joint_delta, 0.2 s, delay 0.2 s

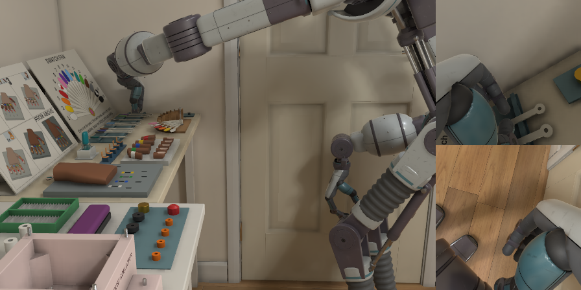R joints -9 13 -16 108 3 -75 8, 166 -155 446, -62 -13 -77, 75 17 -63, 37, tips 21 29 153, 30 87 155, 6 87 154. L joints 94 26 -79 49 102 -48 -46, 944 139 798, 2 -2 -100, -56 83 -3, 0, tips 24 -43 133, 27 -73 135, 9 -54 93. Torso joints 463. Base. Camera -383 1488 1204, 55 -79 -28, -82 -57 -2

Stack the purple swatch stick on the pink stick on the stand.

R500500500500500500500499t500500500i500500499m500500500 L492497505493502503491499t500500500i499500500m499499499
